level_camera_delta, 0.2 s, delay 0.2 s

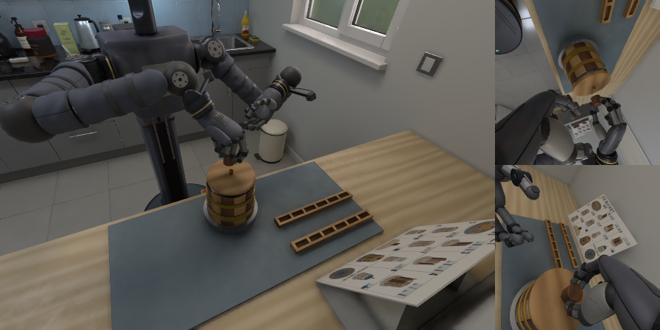R -31 399 476, 0 100 0, 95 0 -30, 26, tips 16 25 124, 24 67 126, 6 66 125, -10 42 57, -22 41 53. L 32 344 600, -56 -28 -78, 28 -95 14, 50, tips 15 -14 125, 23 -80 126, 6 -80 126, -10 -41 66, -21 -39 60. Base. Camera 1530, 3 67 74, 100 -5 0

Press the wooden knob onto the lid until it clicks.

R505517496503500497485t499506499i499496498m500498499r500500500l500500501 L501500499500500500501t500500500i500499500m500500500r500500500l500500500 B500500500
